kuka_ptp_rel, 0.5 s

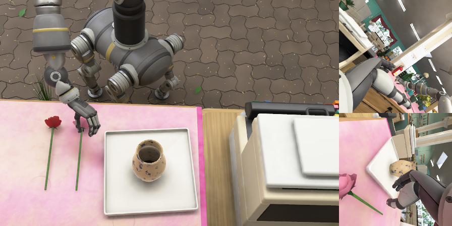R joints 6 129 -42 88 51 28 25, 550 -641 411, 38 -45 -81, 81 58 5, 29, tips 12 19 105, 17 60 105, 3 60 105, -10 60 102, -23 62 91. L joints 49 31 -10 133 -81 49 -107, 477 33 594, -42 -89 17, -91 42 -3, 81, tips 13 10 103, 18 -89 104, 3 -89 105, -11 -90 102, -24 -88 86. Torso joints 191. Camera 1133 -938 1554, -33 41 -85, 70 71 6

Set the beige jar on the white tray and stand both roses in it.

R: PTP_REL {A1 -4.67, A2 -2.19, A3 -1.46, A4 -5.50, A5 -8.17, A6 8.77, A7 -3.80}
R: SET_index({index_x 1.1, index_y -0.2, index_z 0.0})
L: PTP_REL {A1 -0.05, A2 0.02, A3 0.06, A4 0.01, A5 0.08, A6 0.01, A7 -0.05}
